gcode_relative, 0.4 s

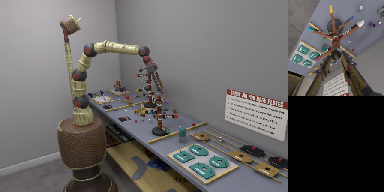R 599 -336 363, 32 -19 -93, 51 86 0, 32. Base. Camera 83 -1800 761, 25 93 -28, 96 -27 -5

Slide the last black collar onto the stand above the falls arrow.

G91 G1 X-0.2 Y0.3 Z-29.4 A0.0 B0.0 C0.0 S25.8
